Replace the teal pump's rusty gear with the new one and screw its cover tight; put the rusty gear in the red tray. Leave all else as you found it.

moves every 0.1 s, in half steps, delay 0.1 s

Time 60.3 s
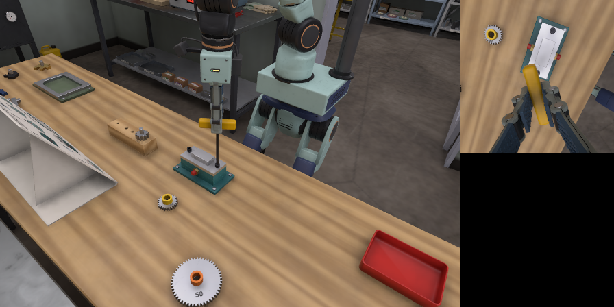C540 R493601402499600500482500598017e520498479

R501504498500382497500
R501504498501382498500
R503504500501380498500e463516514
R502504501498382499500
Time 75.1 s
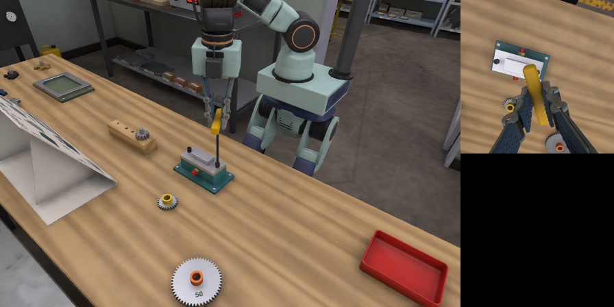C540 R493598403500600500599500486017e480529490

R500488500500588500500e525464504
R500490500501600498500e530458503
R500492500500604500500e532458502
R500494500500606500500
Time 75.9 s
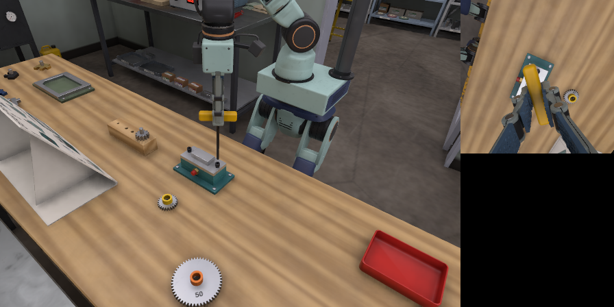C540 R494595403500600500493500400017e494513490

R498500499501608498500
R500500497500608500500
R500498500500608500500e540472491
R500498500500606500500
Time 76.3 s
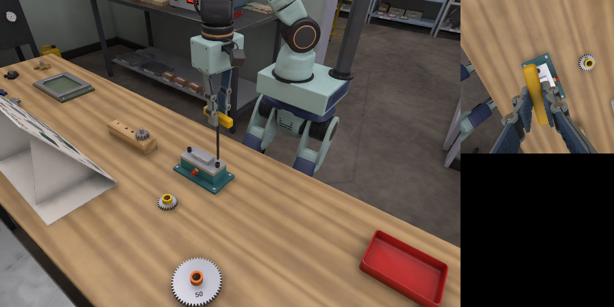C540 R494595402500600500422500437017e503506488

R497500500500606500500
R498500499500602500500e531482489
R500498500500572500500
R500498500500542500500
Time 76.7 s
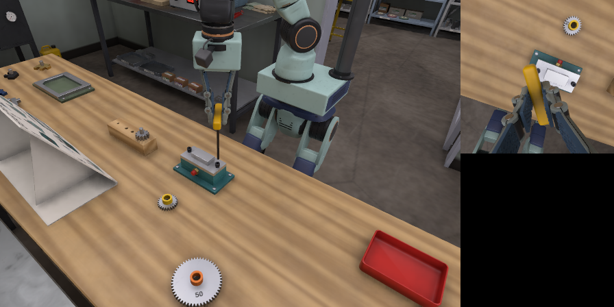C540 R493595402500600500401500513017e511500485

R500500500500518500500
hold
hold
hold
R500500500500546500500
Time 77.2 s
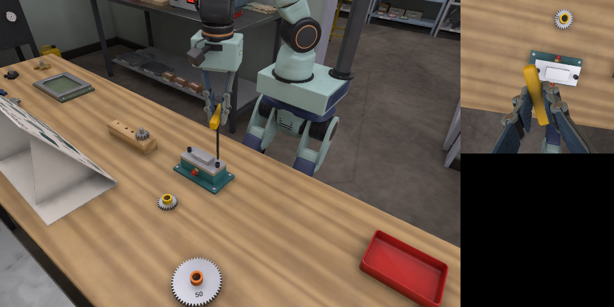C540 R493595402500600500402500521017e512500485

R500502500500594500500
R503502500500610500500e526490490
R500502500500608500500
R499502502498608499500
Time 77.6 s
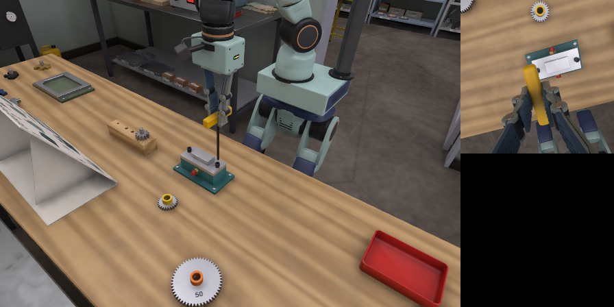C540 R494596402500600500435500576017e518498482

R500500500498610499500
R499502502500610500500
R499502502501608498500
R500502500501610498500e512496491
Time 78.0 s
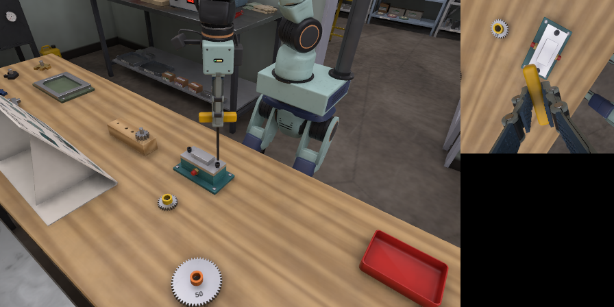C540 R493596403500600500513500599017e523496480

R500502500500604500500
R500508500500564500500
R500512500
R500518500500504500500
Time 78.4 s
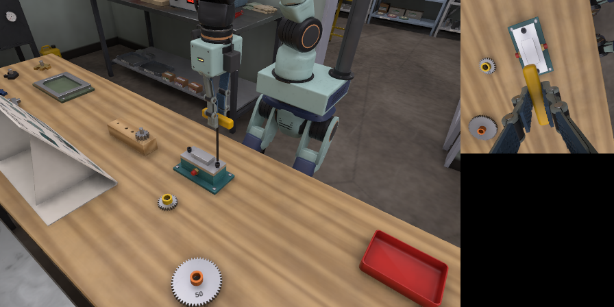C540 R493598403500600500566500575017e524496478

R500518500500496500500
R500510500499472502500
R500502500500444500500
R498502499500414500500
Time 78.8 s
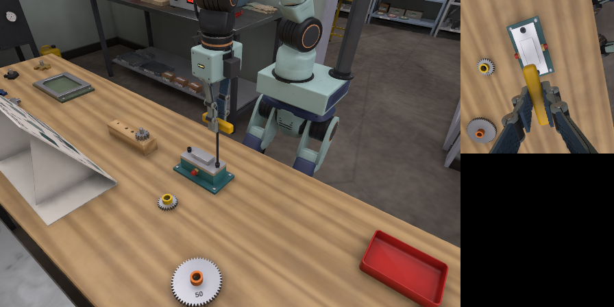C540 R493600403500600500560500580017e524496478

R498502499500394500500e473508512
R500502500500384500500
R500502500500382500500
R501502498500382500500
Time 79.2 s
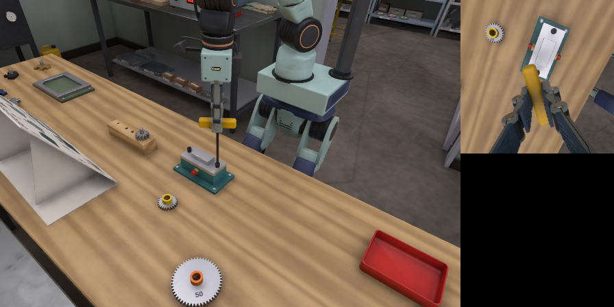C540 R493600403500600500479500598017e518498481

R501502498500384500500e465514513
R500502500500380500500
R500502500501382498500
R500502500501382498500
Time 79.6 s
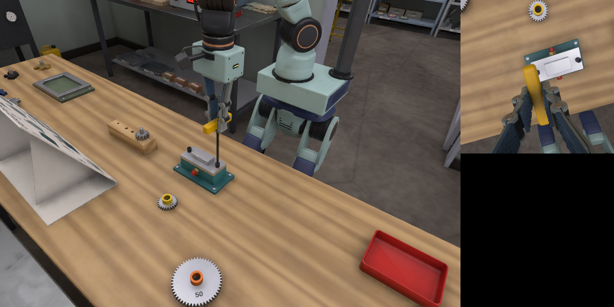C540 R493600402499600500416500555017e513500483

R500502500500382500500e458524515
R502502501500382500500
R502502501500382500500
R500502500500384500500e452534513
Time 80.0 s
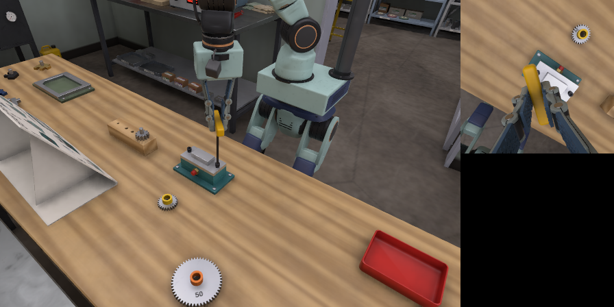C540 R493600402499600499409499458017e503505487

R500502500500384500500
R499502502501384498500
R500502500500384500500e454542507
R500502500500382500500
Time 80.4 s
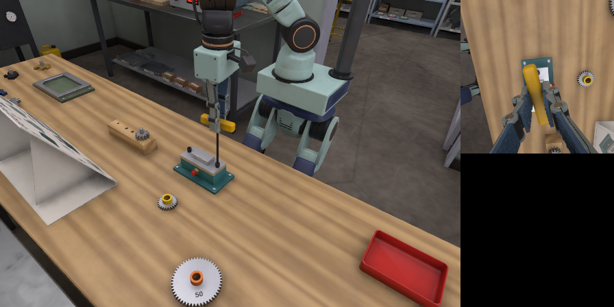C540 R493600402500600500475500403017e493514489

R500502500500382500500
R500502500500384500500e459546503
R500502500500384500500
R500502500500382500500
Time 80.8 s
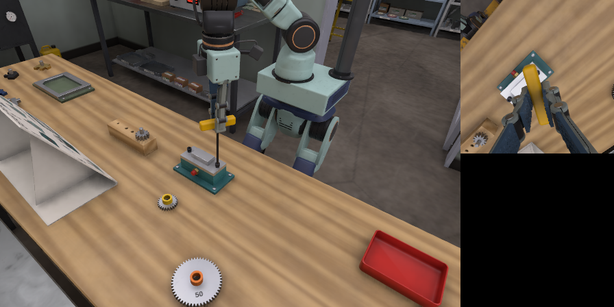C540 R493600402499600500560500420017e485523490

R500502500498386499500e467546500
R500502500498406499500
R500500500498430499500
R501494498
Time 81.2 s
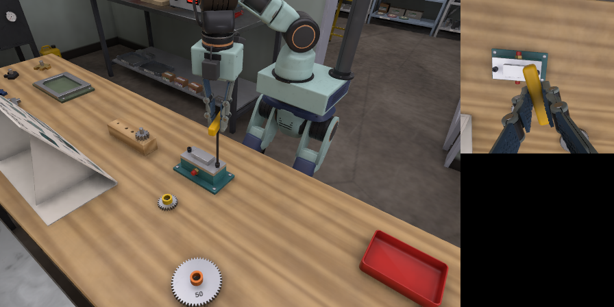C540 R493600403500600500599500484017e479531490

R501484498500504500500
R501480498500542500500e513482500
R502484501500572500500e518472504
R500490500501596498500e525462504
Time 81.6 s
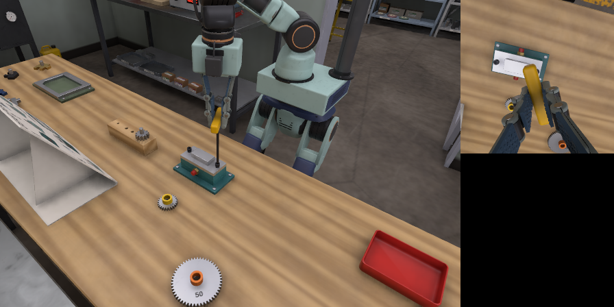C540 R493597402500600500596500471017e482527490

R500492500500608500500e532456502
R500492500500614500500
R500492500500616500500
R500494500500614500500
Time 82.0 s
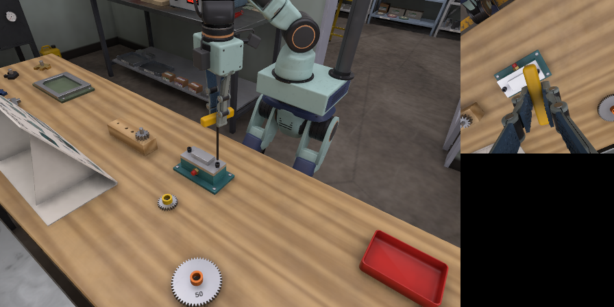C540 R493595403500600500553500415017e487519490

R500498500500616500500e539462495
R500500500500618500500
R498500499500610500500
R498498499500578500500
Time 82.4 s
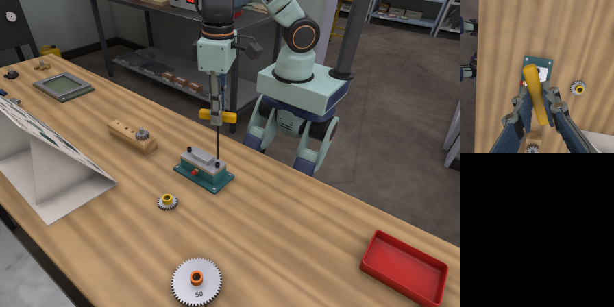C540 R493595402500600500459500409017e499508489

R500498500498544499500
R499500502498520499500
R499500502
hold
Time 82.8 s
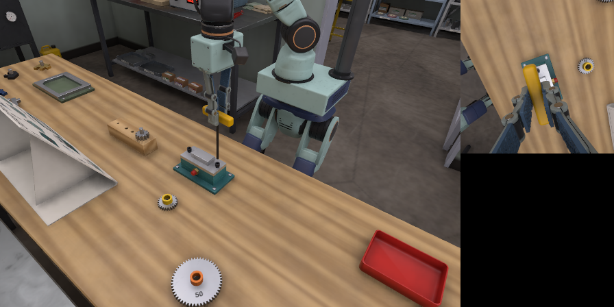C540 R493595402500600499433499425017e502506489

hold
hold
R501500498500546500500e511492493
R501502498501594498500
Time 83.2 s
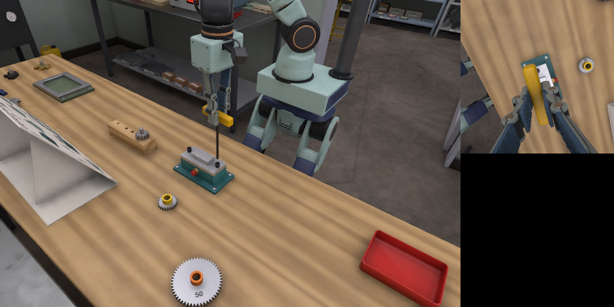C540 R493595402500600499423500436017e503506488

R501502498501610498500
R498502499500612500500
R498502499500612500500e535482487
R500502500500610500500
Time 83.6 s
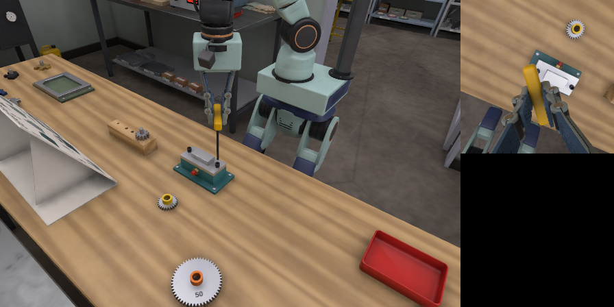C540 R493596402500600499401500514017e511501485

R500502500500610500500
R501502498500610500500
R500504500500610500500e523492487
R498504499500604500500
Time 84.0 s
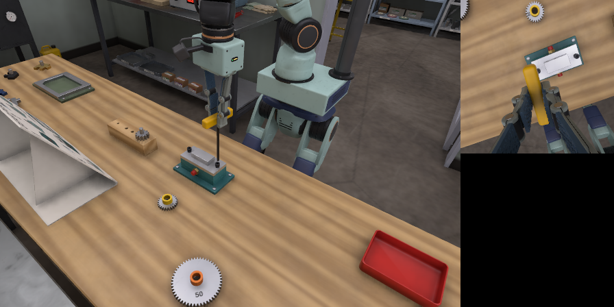C540 R493597402500600500445500583017e518498482

R498506499500564500500
R500512500
R499518502
R500518500500496500500
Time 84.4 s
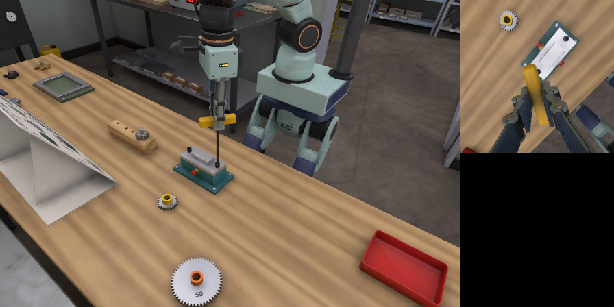C540 R493599402500600500470500595017e519498480

R500512500500474500500
R500512500500444500500
R500512500501416498500e471512511
R500512500500394500500e462516513
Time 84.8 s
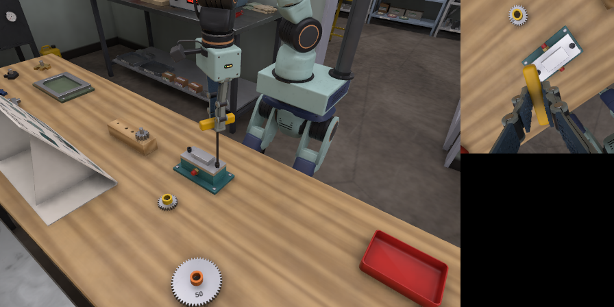C540 R493599402499600500436500577017e516499481

R500512500500384500500
R500512500500382500500
R500512500500380500500
R499512502500382500500e453526514
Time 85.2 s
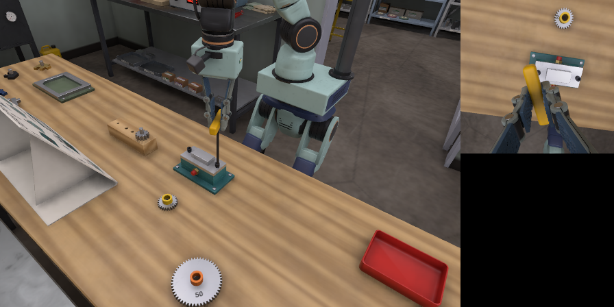C540 R493599402500600500401500512017e510501484

R499512502500380500500e450530514
R499512502500382500500e455532513
R500512500500382500500e455534513
R499512502499384502500e455536513
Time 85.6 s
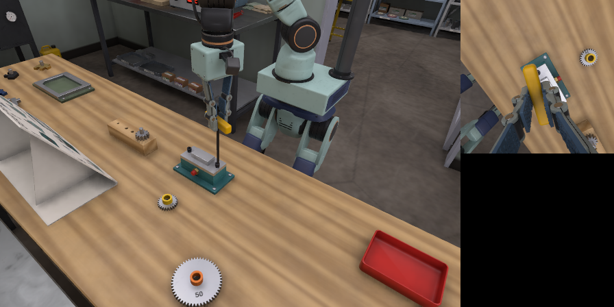C540 R494599402500600500428500431017e501507487

R497512500499382502500e453540511
R497512500498380499500
R497512500498382499500
R498512499497386500500
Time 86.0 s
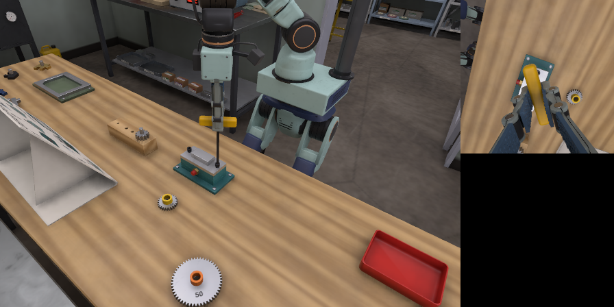C540 R494599402500600500518500402017e490517489

R498512499499402502500e465540506
R498512499499426502500
R497512498498460499500
hold
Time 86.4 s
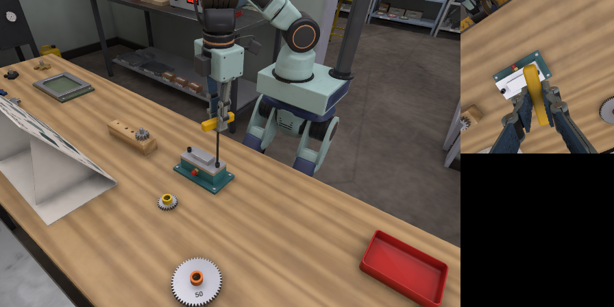C540 R494599402500600501566501425017e485523489

R498512499
R498512499497498500500
hold
R498510499498500499500
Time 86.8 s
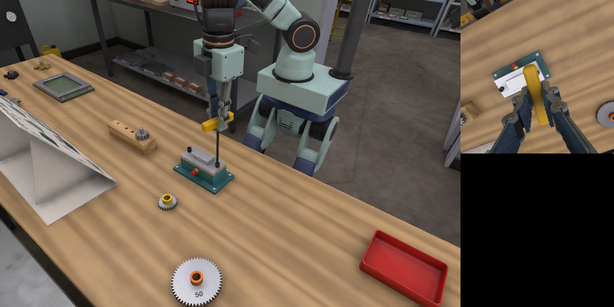C540 R494599402500600500567500426017e485523489

R498504499498506499500
R497494500498510499500
R492478504498514499500
R481464511500520500500
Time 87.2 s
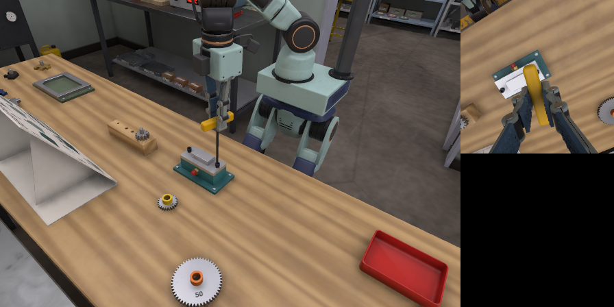C540 R493597402500600500562499421017e486521490

R459464526500540500500
R435470541500562500500e513478541
R415474553500582500500e514478547
R405478560500594500500
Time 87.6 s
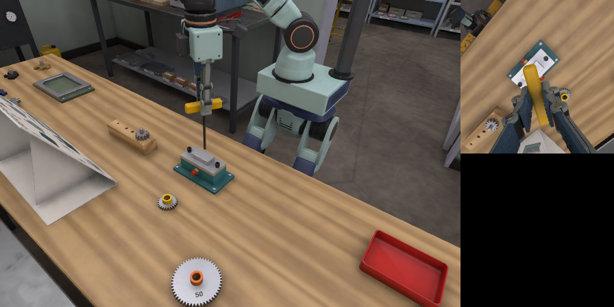C540 R480590411500600499522499402017e489516499

R401486562501596498500
R399490563503598500500
R399494563502598501500e512490520
R399498563502598501500e505496517
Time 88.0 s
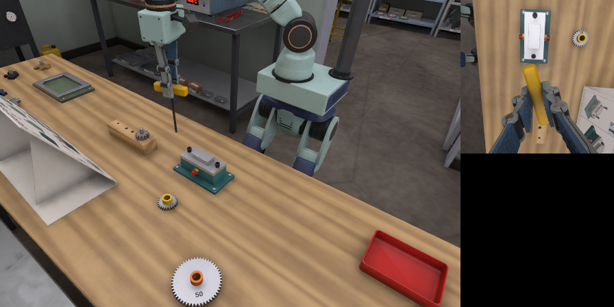C540 R461588423501600499457500410017e492513504

R401502562502596501500e501500508
R401504562502598501500e495504503
R399508563502600501500e490510500
R399512563502598501500e484516495
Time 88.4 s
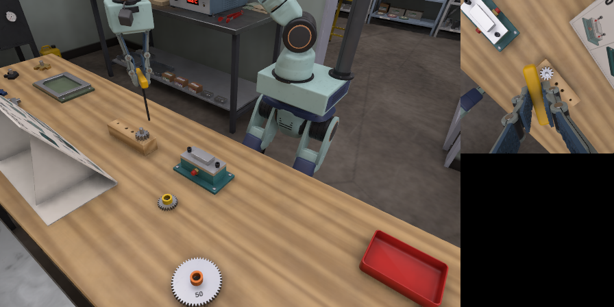C540 R436588439501600499404501473017e491514507

R402520560502596501500e478524493
R406528558502594501500e473530492
R415536553500582503500e472534493
R434542542500564503500
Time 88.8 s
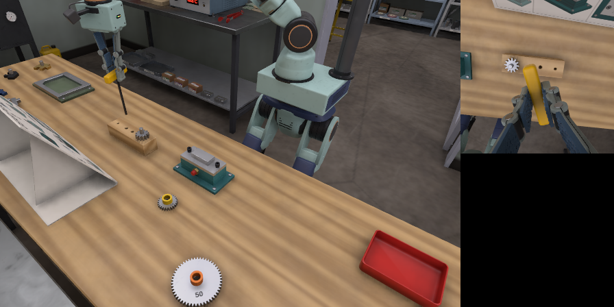C540 R415594452501600499408501540017e485521505

R459542526500542503500
R479538511502522501500
R493522502
hold
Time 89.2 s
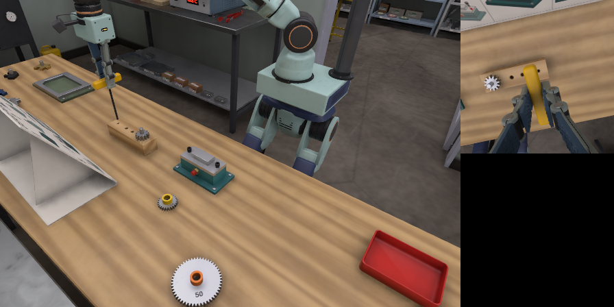C540 R409601456500600500419500559017e482525504

R502500501
hold
hold
hold
hold
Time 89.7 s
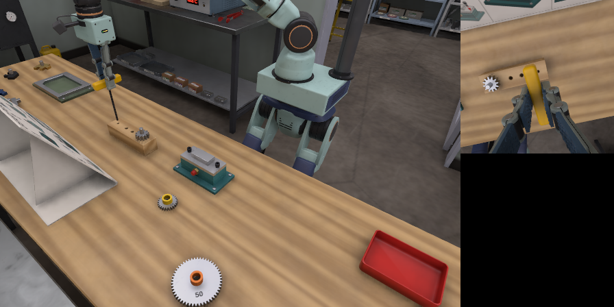C540 R410602456500600500419500558017e482525504

hold
hold
R503500500
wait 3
R495504503500504500500
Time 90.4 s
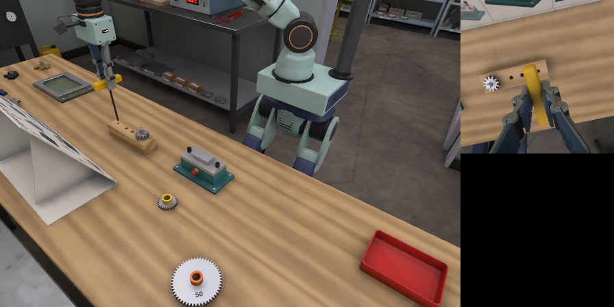C540 R410602456500600500419500558017e482525505

R492508507500506500500
R495512503
R497514500
R500516500
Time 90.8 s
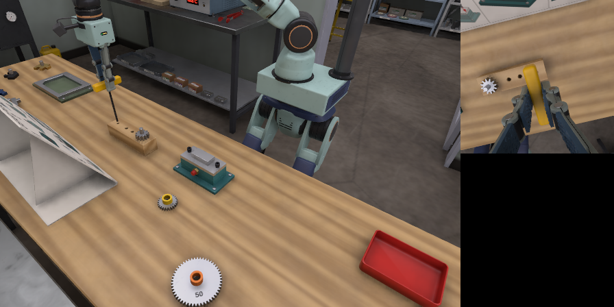C540 R409604456500600500420500561017e481526505

R500516500
R500510500
R500504500
hold
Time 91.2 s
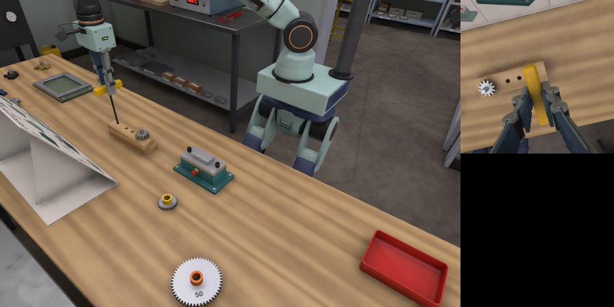C540 R409607456500600500420500560017e481527505

hold
R500510500
R503522500
R503532500
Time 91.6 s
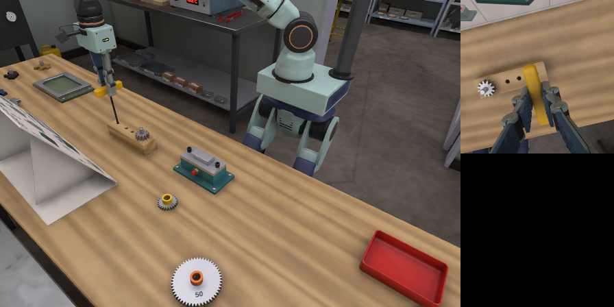C540 R409609456500600500420500560017e481527505

R503532500
R501526498
R501518498
R501510498
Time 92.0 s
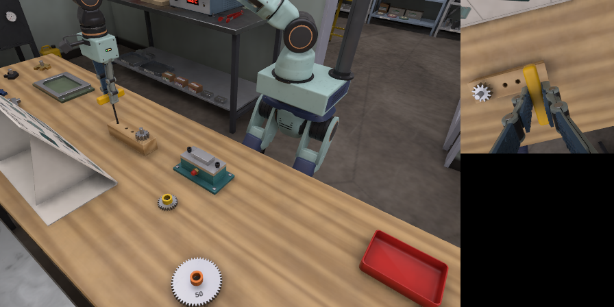C540 R409614456500600500420500560017e480528505

R501504498498500499523
hold
hold
hold
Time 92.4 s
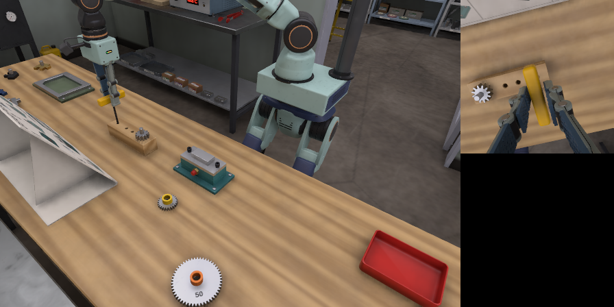C540 R409615456500600500420501560030e480528505

hold
hold
hold
hold
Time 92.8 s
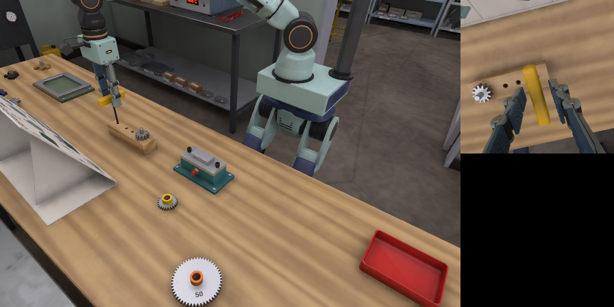C540 R409615456500600500420501560040e480529505

R500478500500500500512
R504458498502496501500e508488503
R529448482502482501500
R557452466502466501500
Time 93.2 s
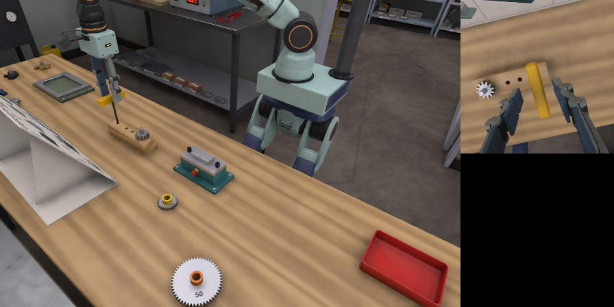C540 R412608455500600500417500556052e482525506

R582466450500450500500
R597484439500440500500
R602500435501436498500e526470500
R605508435501436498500e518480499
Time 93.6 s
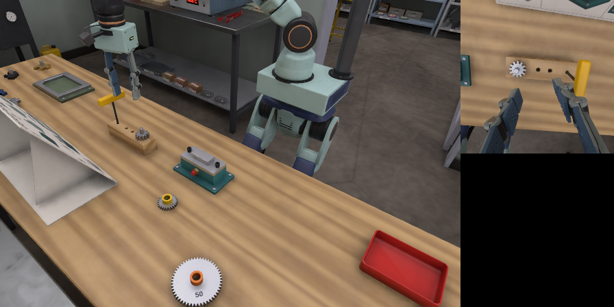C540 R429604444499600500403499523052e488518506

R603514436500436497500e515486494
R603518436500438497500e509490489
R605522435500436497500e502496484
R599526438498438499500e499502479
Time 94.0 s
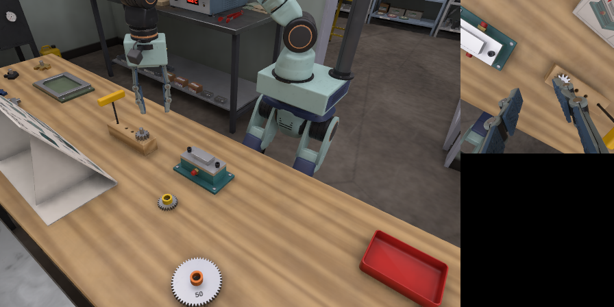C540 R454608428499600501405499469052e492513503

R599532438498438499500e494508472
R598538440501440498500e487514465
R589544445501446498500
R575548453498454499500
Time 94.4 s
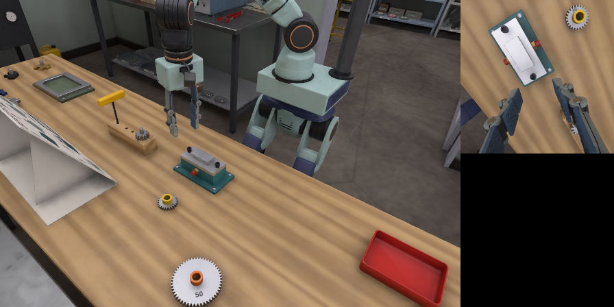C540 R473615416499600501425500434052e491515498

R552544470498470499500
R529536482498484499500
R511520493498492499500
hold
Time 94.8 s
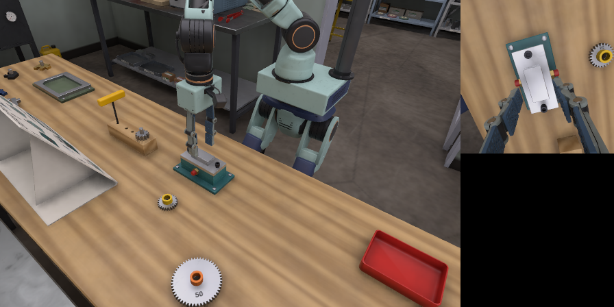C540 R483623410499600500441500419052e488519491

hold
hold
R500514500
R500528500501502498500
